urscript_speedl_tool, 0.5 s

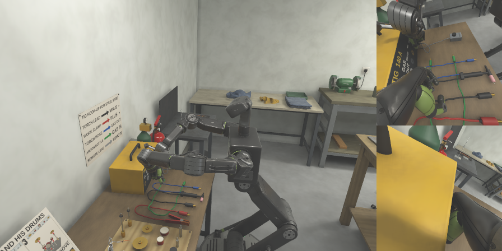R -196 900 1486, -23 97 4, 17 0 98, 1, tips 17 35 105, 18 58 107, 7 45 63, -10 44 56, -22 42 51. L -132 830 1184, 36 90 -22, 5 -26 -96, 15, tips 17 -26 106, 17 -68 108, 6 -43 74, -10 -40 66, -21 -39 60. Base. Camera 947, 0 38 92, 100 -1 0

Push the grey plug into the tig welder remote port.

speedl(in_tool([0.006, 0.004, 0.003, 0.00, 0.00, 0.00]), a=5) # right
rq_move(255) # right
set_thumb([0.000, 0.000, 0.000]) # right
set_index([0.000, 0.000, 0.000]) # right
set_middle([0.000, 0.000, 0.000]) # right
set_ring([0.000, 0.000, 0.000]) # right
set_little([0.000, 0.000, 0.000]) # right
speedl(in_tool([0.002, 0.001, 0.000, 0.00, 0.00, 0.00]), a=5) # left
rq_move(215) # left
set_thumb([0.000, 0.000, 0.000]) # left
set_index([0.000, 0.000, 0.000]) # left
set_middle([0.000, 0.000, 0.000]) # left
set_ring([0.000, 0.000, 0.000]) # left
set_little([0.000, 0.000, 0.000]) # left
set_base([0.000, 0.000, 0.000])
